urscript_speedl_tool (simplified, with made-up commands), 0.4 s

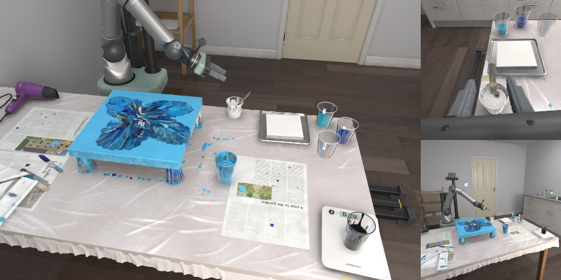R 42 676 1216, 87 50 -3, -3 -1 -100, 44. Base. Camera 883, -1 65 76, 100 1 0

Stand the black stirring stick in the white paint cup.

speedl(in_tool([0.006, 0.000, -0.024, 0.00, -0.06, -0.01]), a=5)
rq_move(154)
set_base([0.000, 0.000, 0.000])
